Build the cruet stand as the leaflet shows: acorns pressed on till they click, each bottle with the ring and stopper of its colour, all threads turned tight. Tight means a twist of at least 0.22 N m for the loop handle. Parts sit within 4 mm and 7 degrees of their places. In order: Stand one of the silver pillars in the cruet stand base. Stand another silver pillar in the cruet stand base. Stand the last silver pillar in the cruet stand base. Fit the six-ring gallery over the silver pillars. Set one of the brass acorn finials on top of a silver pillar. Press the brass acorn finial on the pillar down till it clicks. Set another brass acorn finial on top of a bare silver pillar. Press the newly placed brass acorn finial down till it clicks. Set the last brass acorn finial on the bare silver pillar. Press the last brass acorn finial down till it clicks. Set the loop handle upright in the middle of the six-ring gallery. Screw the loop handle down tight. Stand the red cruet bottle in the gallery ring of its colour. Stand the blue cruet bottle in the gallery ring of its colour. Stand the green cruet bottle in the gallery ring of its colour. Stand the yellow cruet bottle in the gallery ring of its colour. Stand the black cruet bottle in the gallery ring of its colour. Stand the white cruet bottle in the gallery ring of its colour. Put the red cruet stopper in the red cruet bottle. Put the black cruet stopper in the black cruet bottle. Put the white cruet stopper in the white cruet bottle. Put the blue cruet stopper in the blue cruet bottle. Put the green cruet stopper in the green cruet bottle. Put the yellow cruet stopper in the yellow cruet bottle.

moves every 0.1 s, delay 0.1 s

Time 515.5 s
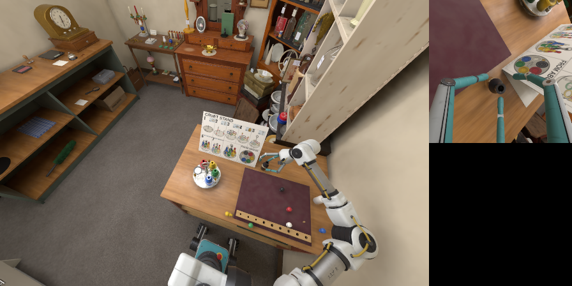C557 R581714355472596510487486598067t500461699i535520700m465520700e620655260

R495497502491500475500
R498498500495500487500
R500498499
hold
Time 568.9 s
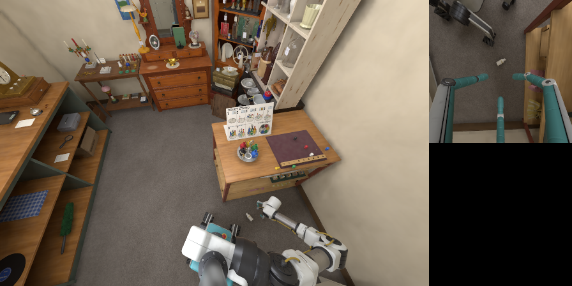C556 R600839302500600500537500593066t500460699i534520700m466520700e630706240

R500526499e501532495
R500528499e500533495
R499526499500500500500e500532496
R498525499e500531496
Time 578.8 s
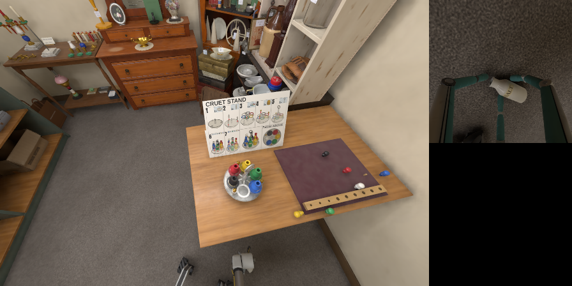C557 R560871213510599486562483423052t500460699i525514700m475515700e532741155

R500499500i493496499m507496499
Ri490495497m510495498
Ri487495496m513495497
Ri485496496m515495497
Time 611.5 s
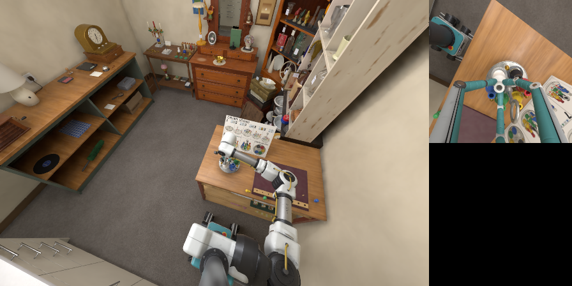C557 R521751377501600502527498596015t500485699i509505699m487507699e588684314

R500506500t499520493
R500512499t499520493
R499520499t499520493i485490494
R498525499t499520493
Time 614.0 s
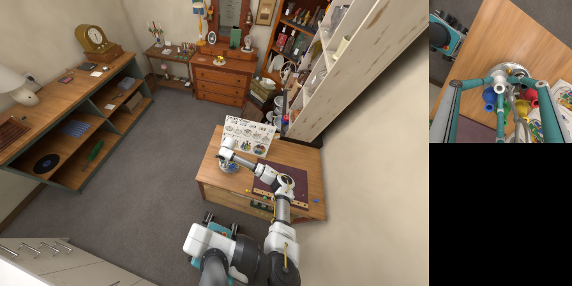C557 R522763377500600503527497596035t500476699i520512699m479512700e588689312

R513460486
R527463472
R541473459
R554484453499500500500e559495462
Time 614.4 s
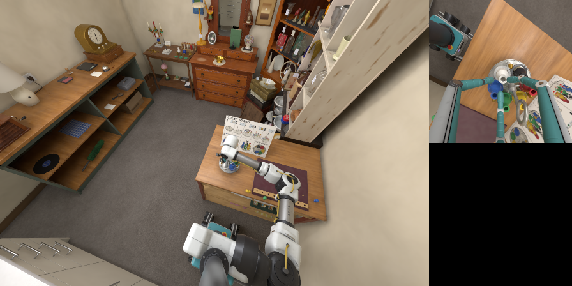C557 R527751372500600503527497596035t500476699i520512699m479512700e599685307

R564493455e560496455
R570497462e557494452
R573499469
R575499475498500500500
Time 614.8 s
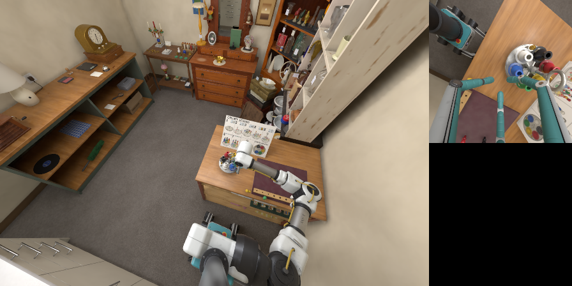C557 R548749358500600503527497596035t500476699i520512699m479512700e618683292

R577499478
R578499481
R578499482
R578499484e529487451
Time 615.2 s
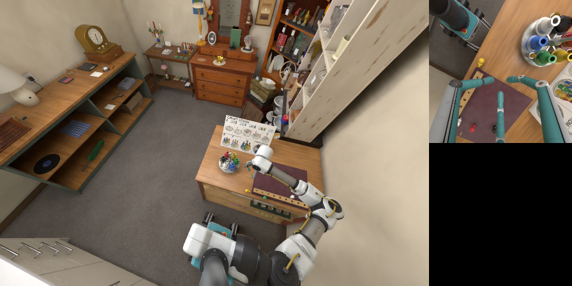C557 R574749351500600502527498596035t500476699i520512699m479512700e631681275

R579500485499500499500e525486453
R579501486e521487456
R578503485e517490459
R578506485e514492462
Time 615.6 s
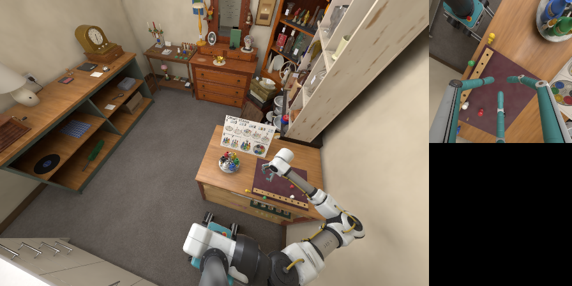C557 R600749347500600501527499596035t500476699i520512699m479512700e638677260

R578509485
R577514485
R576519485
R570525487499500499500
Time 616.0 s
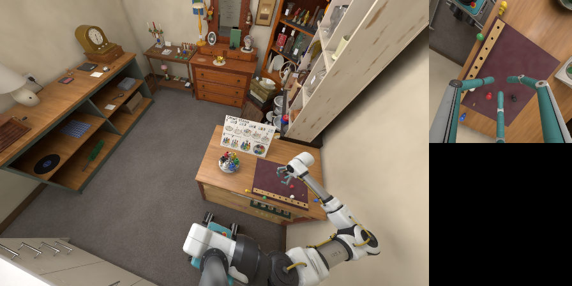C556 R630754341500600501527499596035t500476699i520512699m479512700e641675250

R561533488
R546538491
R530542493
R516538496e497511503
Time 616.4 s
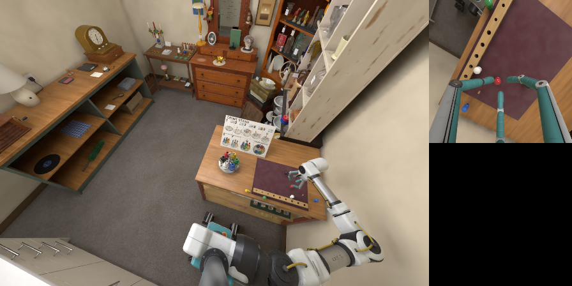C556 R647766338500600500527500596035t500476699i520512699m479512700e641678248

R507530498
R502518499
hold
hold
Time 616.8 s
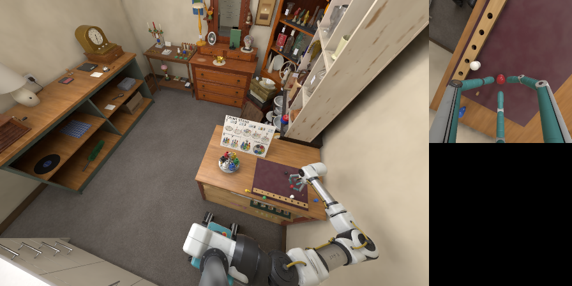C557 R650774338500600500527500596035t500476699i520512699m479512700e640681248

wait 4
R498499500
hold
hold
R498508500
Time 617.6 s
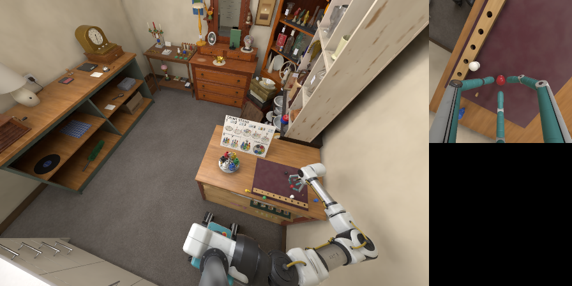C556 R649775338500600500527500596035t500476699i520512699m479512700e640681248

R498518500
R498524500500500501500
R498522501
R498514500
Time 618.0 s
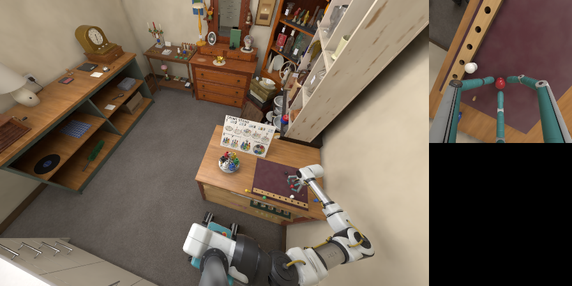C557 R649782338499600500527500596035t500476699i520512699m479512700e639684250

hold
hold
hold
Rt500502500i498499500m503499500
Rt500504500i496498500m504498500
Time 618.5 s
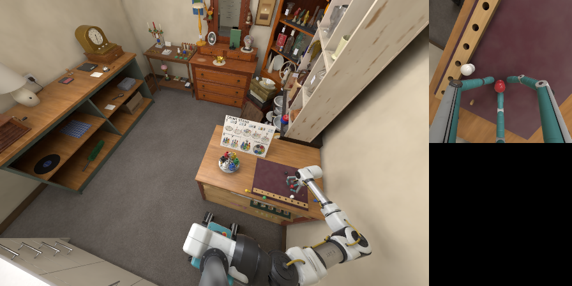C556 R649784338499600500527500596034t500476699i520512699m480512700e639685250

Rt500504500i496498500m504498500
Rt500504500i496498500m504497500
Rt500504500i496498500m504497500
Rt500504500i496498500m504497500
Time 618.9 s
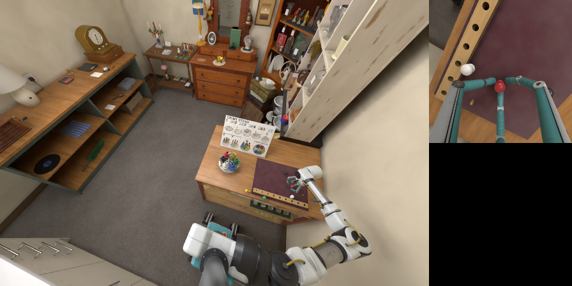C556 R649784338499600500527500596021t500483699i514508699m485508700e639685250

Rt500504500i496497500m504498500
Rt500499500i500499500m501500500
Rt500508497i489493495m512493495
Rt500518493i478487490m523487490
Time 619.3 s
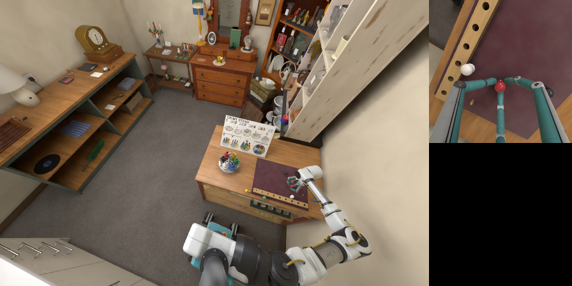C556 R649784338499600500527500596018t500484699i513507699m487507699e639684250

R499497500t500525490i469483485m531482485
R496487501t500517494i478489491m521487491
R490474504t500515495
R475460511501501500500i479488491
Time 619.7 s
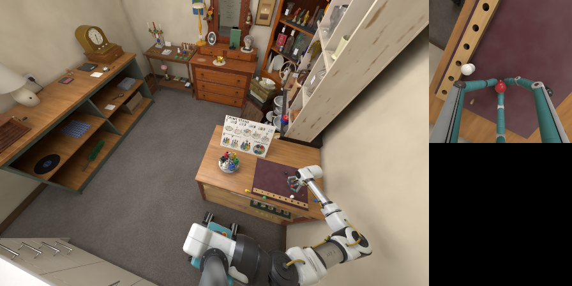C556 R647779339499600500527500596016t500485698i512507699m488508699e639684250

R460452519500503500500
R447449526500503500500e498489519
R441448529500504500500e496488527
R439449530500504500500e494488531
